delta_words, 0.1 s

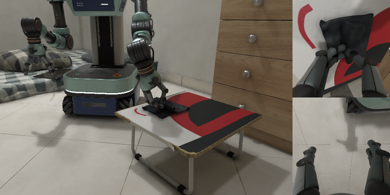R -543 262 1091, 0 100 0, 99 0 -11, 126, tips 0 -75 146, 12 74 147, -12 74 147. L 53 321 806, 33 93 16, 75 -36 55, 0, tips 0 16 144, 12 3 144, -12 4 145. Camera 559, 0 34 94, 100 0 0

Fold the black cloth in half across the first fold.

R right 0 L left 1 down 3 near 1 tipaway 0t500481491i500514492m500515492
